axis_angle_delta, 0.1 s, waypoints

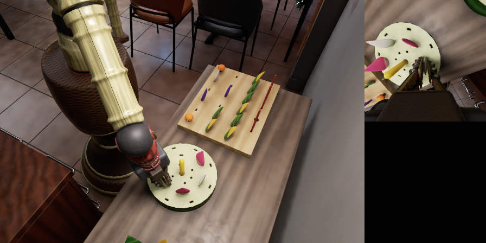R 632 -92 882, 3 16 -99, -16 -97 -17, 11. Base. Camera 935 -266 1640, -46 39 -80, 66 75 -1

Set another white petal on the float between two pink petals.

position: 0.0 0.0 0.0; rotation: -0.49 0.79 0.36 0.5; gripper: 1.8
base: 0.1 0.0 0.0
